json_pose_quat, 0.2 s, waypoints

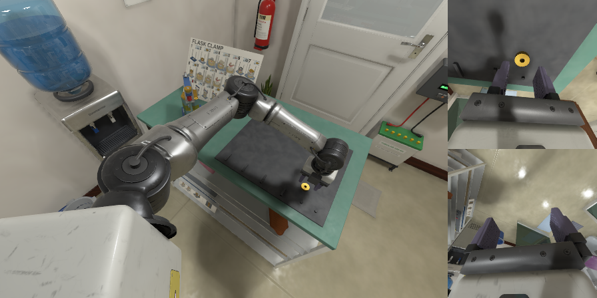R 479 -335 299, 0 0 -100, 0 -100 0, 94. L 524 343 68, 0 0 -100, 72 -69 0, 46. Base. Head 83 53. Camera 169 74 673, 7 60 -80, 99 -12 0
{"right": {"position": [0.479, -0.335, 0.299], "rotation": [0.000, 1.000, 0.000, 0.000], "gripper": 0.094}, "left": {"position": [0.524, 0.343, 0.068], "rotation": [0.001, 0.920, 0.391, 0.001], "gripper": 0.046}, "base": [0.000, 0.000, 0.000], "head": [1.450, 0.920]}

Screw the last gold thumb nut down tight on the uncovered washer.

{"right": {"position": [0.479, -0.336, 0.299]}, "left": {"position": [0.524, 0.343, 0.059]}, "head": [1.448, 0.920]}
